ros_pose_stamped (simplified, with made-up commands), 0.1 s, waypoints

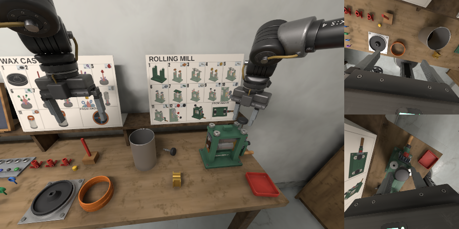R 535 -328 216, 0 0 -100, -77 -64 0, 48. L 486 227 293, 0 0 -100, 0 -100 0, 110. Base. Camera 140 -9 497, 85 -8 -52, -10 -100 0
right_pose: {position: {x: 0.5350, y: -0.3277, z: 0.2164}, orientation: {x: 0.905, y: -0.425, z: 0.000, w: 0.002}}
right_gripper: {position: 0.0484}
left_pose: {position: {x: 0.4860, y: 0.2269, z: 0.2928}, orientation: {x: 1.000, y: 0.000, z: 0.000, w: 0.000}}
left_gripper: {position: 0.1100}
base: {forward: 0.0000, left: 0.0000, turn_left: 0.000}

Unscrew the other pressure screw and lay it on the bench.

right_pose: {position: {x: 0.5350, y: -0.3289, z: 0.2162}, orientation: {x: 0.823, y: -0.568, z: 0.000, w: 0.002}}
left_pose: {position: {x: 0.4862, y: 0.2266, z: 0.2928}, orientation: {x: 1.000, y: 0.000, z: 0.000, w: 0.000}}
